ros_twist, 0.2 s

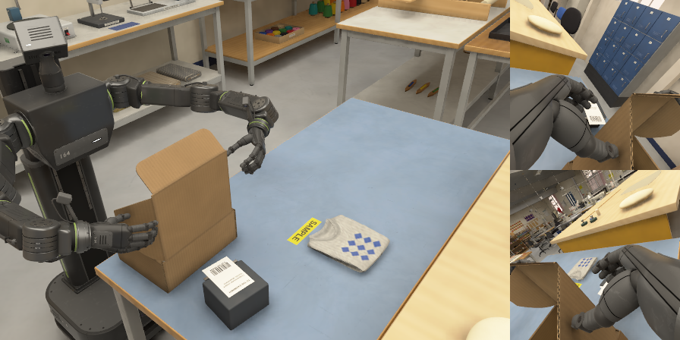R 691 -177 257, -24 91 -34, 97 25 -3, 62, tips 12 2 104, 18 76 106, 3 77 105, -11 77 102, -23 78 90. L 687 143 258, -22 -92 -34, -97 22 3, 62, tips 12 -2 104, 17 -77 106, 3 -77 105, -11 -77 102, -23 -78 91. Base. Camera 1403 -579 882, -56 62 -55, 76 65 -4

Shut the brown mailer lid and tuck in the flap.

right_twist: {linear: {x: -0.025, y: 0.038, z: 0.001}, angular: {x: 0.00, y: 0.01, z: 0.13}}
right_gripper: {position: 0.062}
right_thumb: {thumb_x: 0.000, thumb_y: 0.000, thumb_z: 0.000}
right_index: {index_x: 0.000, index_y: 0.000, index_z: 0.000}
right_middle: {middle_x: 0.000, middle_y: 0.000, middle_z: 0.000}
right_ring: {ring_x: 0.000, ring_y: 0.000, ring_z: 0.000}
right_little: {little_x: 0.000, little_y: 0.000, little_z: 0.000}
left_twist: {linear: {x: -0.025, y: -0.038, z: 0.000}, angular: {x: 0.00, y: -0.02, z: -0.14}}
left_gripper: {position: 0.062}
left_thumb: {thumb_x: 0.000, thumb_y: 0.000, thumb_z: 0.000}
left_index: {index_x: 0.000, index_y: 0.000, index_z: 0.000}
left_middle: {middle_x: 0.000, middle_y: 0.000, middle_z: 0.000}
left_ring: {ring_x: 0.000, ring_y: 0.000, ring_z: 0.000}
left_little: {little_x: 0.000, little_y: 0.000, little_z: 0.000}
cmd_vel: {linear: {x: 0.000, y: 0.000}, angular: {z: 0.00}}
